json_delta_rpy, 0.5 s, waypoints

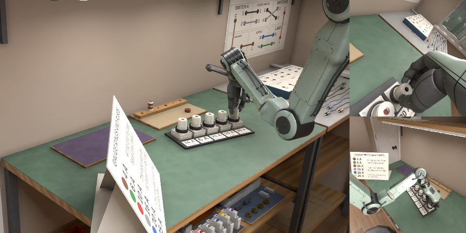R 479 -308 85, 0 -1 -100, -6 -100 1, 25, tips 19 33 148, 32 77 150, 8 77 149, -13 51 67. Base. Camera -129 1282 723, 45 -81 -38, -86 -51 8

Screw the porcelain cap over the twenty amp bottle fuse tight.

{"arm": {"position": {"x": -1.0, "y": 0.0, "z": 0.9}, "rotation": {"roll": -0.1, "pitch": 0.2, "yaw": -13.1}, "grip": 0.09, "thumb": {"thumb_x": 3.3, "thumb_y": 19.2, "thumb_z": -5.1}, "index": {"index_x": -3.0, "index_y": -10.0, "index_z": -3.0}, "middle": {"middle_x": -0.2, "middle_y": -7.8, "middle_z": -2.9}, "ring": {"ring_x": 0.0, "ring_y": 1.0, "ring_z": 0.0}}}
